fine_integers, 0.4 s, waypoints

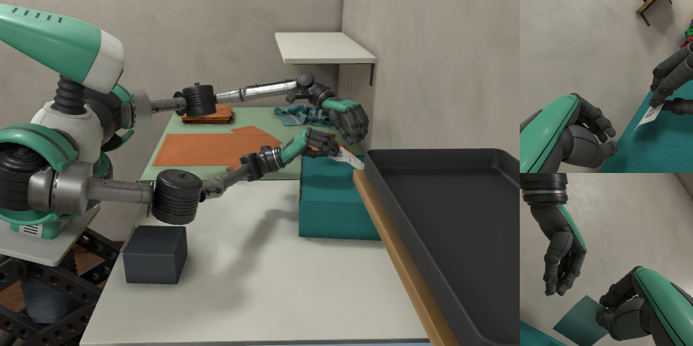R 707 169 972, 97 -3 -26, 26 -2 97, 0, tips 16 41 124, 22 51 125, 4 51 125, -12 44 120, -27 49 109. L 766 245 975, 36 -35 -86, -61 61 -50, 4, tips 15 -37 125, 21 -57 125, 4 -56 125, -12 -57 122, -28 -59 109. Base. Camera 574 -1029 1418, -5 92 -40, 100 5 0
70731,16855,97219,14223,13676,10593,0,1614,4084,12354,2197,5120,12550,352,5068,12504,-1200,4417,12035,-2716,4930,10927,76628,24492,97514,-11011,26302,-7124,415,1530,-3735,12464,2079,-5651,12532,411,-5650,12501,-1213,-5711,12204,-2752,-5885,10890,0,0,0

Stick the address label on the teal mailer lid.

70641,16883,95315,14488,13948,10360,0,1862,5818,11640,1973,4073,12064,442,4512,12195,-1193,4477,12067,-2722,4942,10925,76621,24403,97479,-11145,26291,-7042,349,1538,-3751,12461,2078,-5599,12545,428,-5722,12548,-1215,-5742,12204,-2747,-5873,10874,32,1,0
